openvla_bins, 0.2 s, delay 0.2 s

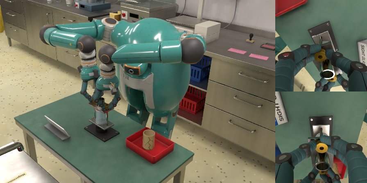R -191 26 1261, 6 92 38, 68 -32 66, 12, tips 0 -17 144, 12 7 144, -12 18 146. L -125 58 1204, -7 83 56, -93 15 -34, 12, tips 0 16 144, 12 -8 143, -12 -18 146. Base. Camera 763, 3 -89 -46

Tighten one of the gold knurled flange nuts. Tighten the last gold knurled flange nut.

129 128 128 127 152 141 25 128 126 128 128 124 126 128 132 129 127 128 128 128 152 141 23 128 131 129 128 130 127 128 124 129 128 128 128
